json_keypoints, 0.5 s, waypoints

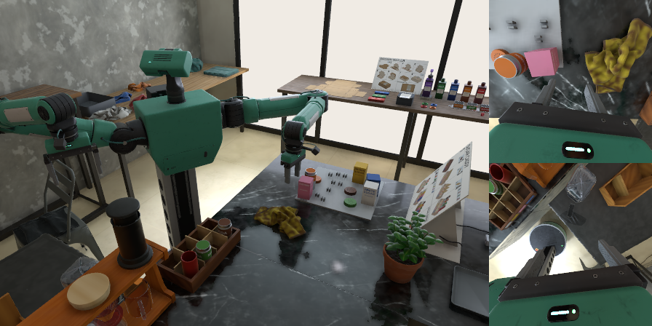R 384 -428 355, 0 0 -100, 0 -100 0, 110. L 434 329 128, 0 0 -100, 34 -94 0, 59. Base. Camera 1383 -400 863, -77 41 -49, 49 87 -3
{"right": {"points": [383.9, -428.4, 475.5, 383.7, -363.2, 355.6, 383.7, -493.2, 355.4]}, "left": {"points": [434.2, 329.9, 247.8, 447.6, 292.3, 127.9, 420.7, 366.7, 127.7]}, "base": [0.0, 0.0, 0.000]}

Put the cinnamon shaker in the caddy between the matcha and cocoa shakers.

{"left": {"points": [396.3, 444.6, 246.2, 415.2, 409.7, 126.3, 377.5, 479.3, 126.2]}, "base": [-0.1, -0.1, 0.000]}
